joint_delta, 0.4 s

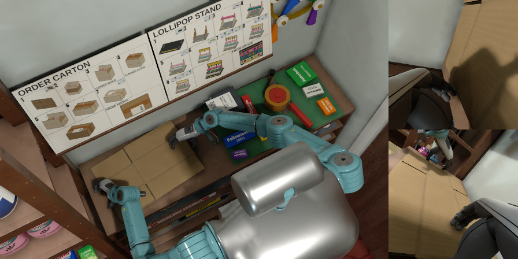R joints 60 -1 -83 36 107 -34 -55, 525 79 22, -2 19 -98, 38 91 17, 70, tips 15 4 124, 21 89 126, 4 89 125. L joints 11 32 -13 88 -9 -61 20, 477 462 16, -4 50 -87, -99 -15 -4, 70, tips 15 -4 124, 21 -89 126, 4 -89 125. Torso joints 420. Base. Camera -154 285 1648, 40 -16 -90, -46 -89 -5

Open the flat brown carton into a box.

R501480501481496501501501t500500500i500500500m500499500 L501496497498496500502499t501500500i500500500m500501500 B500500500
